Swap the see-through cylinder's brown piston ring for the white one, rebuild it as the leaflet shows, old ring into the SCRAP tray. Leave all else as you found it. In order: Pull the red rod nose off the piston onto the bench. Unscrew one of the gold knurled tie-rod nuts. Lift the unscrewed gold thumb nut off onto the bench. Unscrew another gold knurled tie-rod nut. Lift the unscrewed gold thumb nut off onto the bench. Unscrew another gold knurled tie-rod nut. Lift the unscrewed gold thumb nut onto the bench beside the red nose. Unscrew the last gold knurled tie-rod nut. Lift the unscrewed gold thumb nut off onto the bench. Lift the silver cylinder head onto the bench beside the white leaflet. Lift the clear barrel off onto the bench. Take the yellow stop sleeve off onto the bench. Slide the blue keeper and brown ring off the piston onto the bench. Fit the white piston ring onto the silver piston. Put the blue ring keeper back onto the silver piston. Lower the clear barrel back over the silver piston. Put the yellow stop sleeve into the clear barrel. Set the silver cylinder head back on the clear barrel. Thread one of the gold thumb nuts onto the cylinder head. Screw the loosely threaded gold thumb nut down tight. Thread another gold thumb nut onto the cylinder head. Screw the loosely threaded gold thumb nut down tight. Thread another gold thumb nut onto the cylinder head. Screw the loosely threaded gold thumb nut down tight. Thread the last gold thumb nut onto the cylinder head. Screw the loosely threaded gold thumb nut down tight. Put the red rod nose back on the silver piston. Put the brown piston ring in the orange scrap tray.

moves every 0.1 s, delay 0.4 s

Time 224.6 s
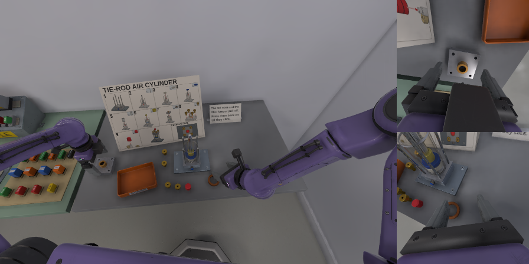C552 R525658327461573556582500557065e586544292 L399657335500600500509500400094e371571262 E506551

L500507500e499502501
L500506500
L500506500
L500506500
L500507500
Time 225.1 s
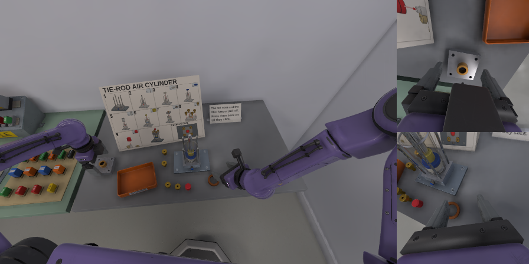C552 R525658327461573556582500557065e586543292 L399659335500600500509500400094e371570263 E506551

L500506500
L500506500
L500506500
L500506500
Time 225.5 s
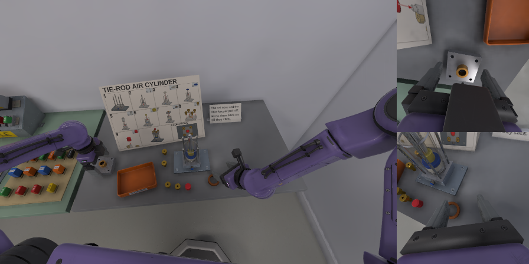C552 R525657327461573556582500557065e586543292 L399661335500600500509500400094e371570264 E506551

L501506500501499500500
L501507500
L500507500
L500506500
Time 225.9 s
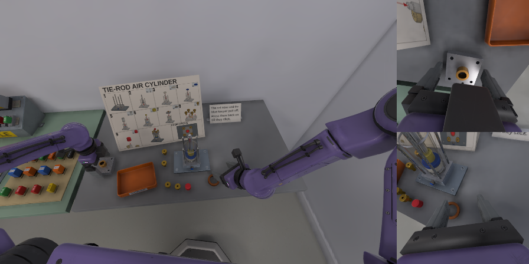C552 R525657327461573556582500557065e586543292 L399664335500600500509500400094e372570266 E506551

L500504500
L500502500
hold
hold
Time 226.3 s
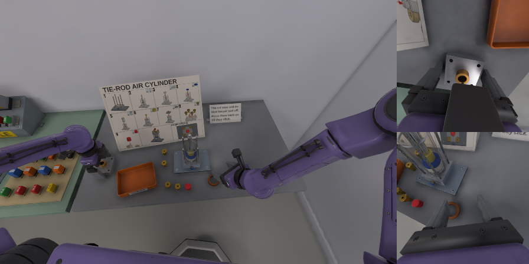C552 R525657327461573556582500557065e586543292 L399666335500600500510500400094e372569267 E506551

L500500500500500500460
L500500500500500500460
L500500500500500500460
L500500500500500500490
L500500500500500500490
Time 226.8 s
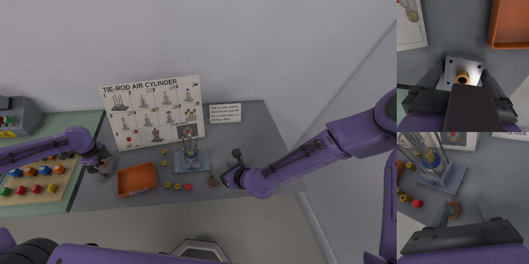C552 R525657327461573556582500557065e586543292 L399667335500600500510501400094e372569268 E506551

L500500500500500500490
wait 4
L502486500
L507471500
L521459502
L535456502
L546457504
